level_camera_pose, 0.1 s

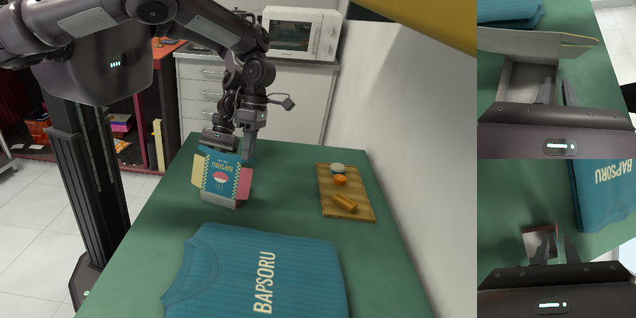R 41 406 664, -9 95 -31, -35 -32 -88, 27. L -62 509 728, -24 77 -60, -93 0 38, 20. Base. Camera 568, 2 53 84, 100 -4 0
R510601416491595469465468412027 L484627432476577440407500538020 B500500500

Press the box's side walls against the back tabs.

R510605415492595469465468412027 L482631427476577440407500538020
